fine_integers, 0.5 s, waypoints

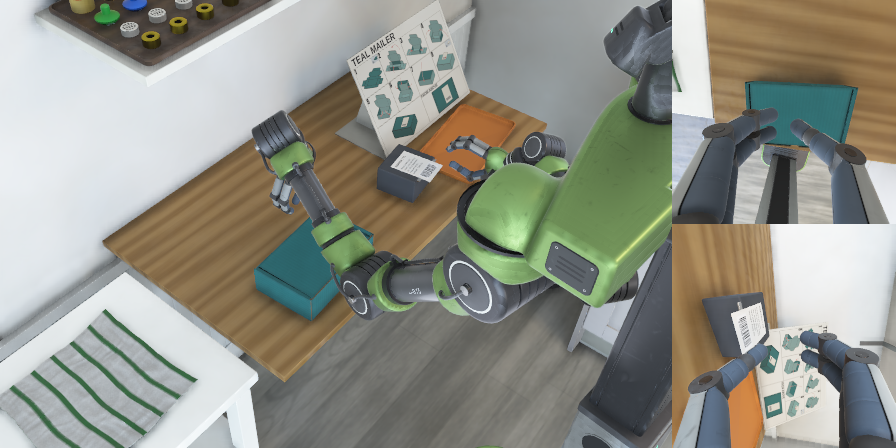R 564 -348 1034, 95 25 -17, 17 4 98, 36, tips 0 -27 145, 12 26 147, -12 26 146. L 668 100 1104, 8 10 -99, 12 -99 -8, 14, tips 0 16 145, 12 -15 146, -12 -15 147. Base. Camera -238 852 2221, 50 -49 -71, -70 -71 0
56449,-34772,103425,11889,15390,12905,3556,0,-2678,14514,1151,2571,14654,-1152,2606,14640,66774,10021,110436,-30429,-1849,-1326,1360,0,1568,14549,1152,-1506,14640,-1151,-1499,14668,0,0,0

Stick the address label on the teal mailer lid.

57048,-34586,99248,11899,15378,12910,2204,0,-2163,14519,1152,2071,14654,-1151,2014,14648,66775,10006,110431,-30428,-1839,-1328,1367,0,1596,14558,1152,-1544,14653,-1151,-1536,14681,18,-2,-1
